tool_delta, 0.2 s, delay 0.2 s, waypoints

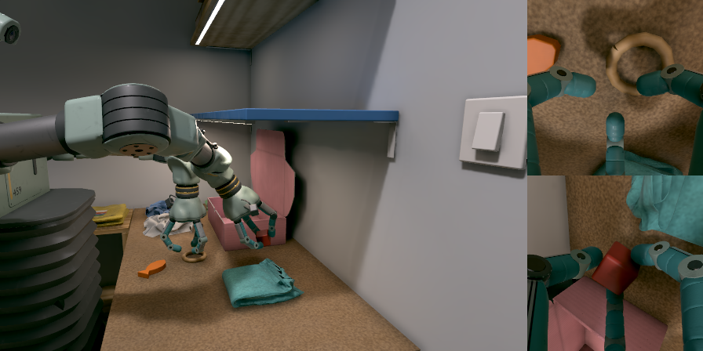R 1 298 801, 51 83 20, -86 50 13, 31, tips 0 -22 145, 22 12 146, -21 12 146. L -198 351 835, 0 100 0, 24 0 97, 39, tips 0 29 133, 23 -14 133, -24 -13 133. Base. Camera 385, 0 17 99, 100 -1 0

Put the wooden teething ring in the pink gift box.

R502503492501500501485t500501500i486499495m514499495 L499498500500500505493t500497499i496503500m503501500 B500500500
